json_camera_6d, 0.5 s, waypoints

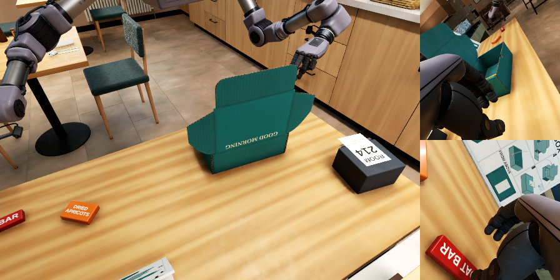R -517 156 593, -24 89 39, 56 46 -69, 53, tips 15 13 125, 24 81 125, 5 81 125, -11 40 66, -27 38 59. L 309 -229 907, -20 86 48, 73 -20 65, 26, tips 15 -26 125, 22 -67 125, 5 -67 126, -11 -40 66, -27 -38 59. Base. Camera 567, -4 -75 -66
{"right": {"position": [-0.517, 0.156, 0.593], "rotation": [0.792, -0.051, 0.608, 0.559, 0.460, -0.690], "gripper": 0.053, "thumb": [0.015, 0.013, 0.125], "index": [0.024, 0.081, 0.125], "middle": [0.005, 0.081, 0.125], "ring": [-0.011, 0.040, 0.066], "little": [-0.027, 0.038, 0.059]}, "left": {"position": [0.309, -0.229, 0.907], "rotation": [-0.651, -0.480, 0.589, 0.733, -0.196, 0.651], "gripper": 0.026, "thumb": [0.015, -0.026, 0.125], "index": [0.022, -0.067, 0.125], "middle": [0.005, -0.067, 0.126], "ring": [-0.011, -0.040, 0.066], "little": [-0.027, -0.038, 0.059]}, "base": [0.000, 0.000, 0.000]}

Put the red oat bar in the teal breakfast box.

{"right": {"position": [-0.528, 0.160, 0.593], "rotation": [0.806, -0.022, 0.592, 0.536, 0.451, -0.713], "gripper": 0.053, "thumb": [0.015, 0.013, 0.125], "index": [0.024, 0.081, 0.126], "middle": [0.005, 0.081, 0.125], "ring": [-0.011, 0.040, 0.066], "little": [-0.027, 0.038, 0.059]}, "left": {"position": [0.309, -0.229, 0.907], "rotation": [-0.651, -0.480, 0.589, 0.734, -0.196, 0.651], "gripper": 0.026, "thumb": [0.015, -0.027, 0.125], "index": [0.022, -0.067, 0.125], "middle": [0.005, -0.067, 0.126], "ring": [-0.011, -0.040, 0.066], "little": [-0.027, -0.038, 0.059]}, "base": [0.000, 0.000, 0.000]}
